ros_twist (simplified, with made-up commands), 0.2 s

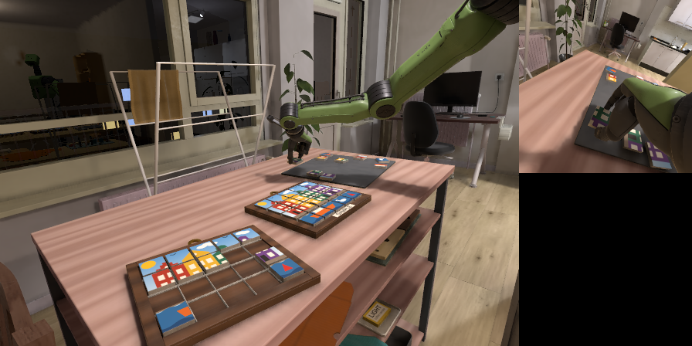R 382 -655 60, 12 -24 -96, -80 -59 5, 25, tips 15 19 125, 15 73 125, 7 45 63, -10 43 56. Base. Camera 694 403 335, -15 -95 -29, -98 17 -5

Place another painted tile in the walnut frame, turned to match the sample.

twist: {linear: {x: 0.020, y: -0.006, z: 0.007}, angular: {x: -0.21, y: -0.02, z: 0.69}}
gripper: {position: 0.010}
thumb: {thumb_x: 0.000, thumb_y: 0.000, thumb_z: 0.000}
index: {index_x: 0.000, index_y: 0.000, index_z: 0.000}
middle: {middle_x: 0.000, middle_y: 0.000, middle_z: 0.000}
ring: {ring_x: 0.000, ring_y: 0.000, ring_z: 0.000}
cmd_vel: {linear: {x: 0.000, y: 0.000}, angular: {z: 0.00}}
